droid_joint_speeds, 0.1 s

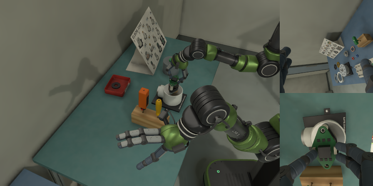R joints 3 -4 112 -16 -66 -158, 514 -280 997, 8 -4 -100, -91 41 -9, 33, tips 0 -25 145, 12 25 147, -12 25 147. L joints 15 30 111 0 -109 0, 717 391 1312, 92 25 -32, -31 -8 -95, 126, tips 0 75 145, 12 -74 147, -12 -74 147. Torso joints 777. Base. Camera 696 751 1888, 1 -72 -70, -100 -1 0

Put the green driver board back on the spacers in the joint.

[-0.01, 0.00, -0.02, -0.01, 0.02, 0.02, 0.85, 0.000, 0.000, 0.000, 0.000, 0.000, 0.000, 0.000, 0.000, 0.000, 0.00, 0.00, 0.00, 0.00, 0.00, 0.00, 0.00, 0.000, 0.000, 0.000, 0.000, 0.000, 0.000, 0.000, 0.000, 0.000, 0.000, 0.000, 0.000, 0.00]
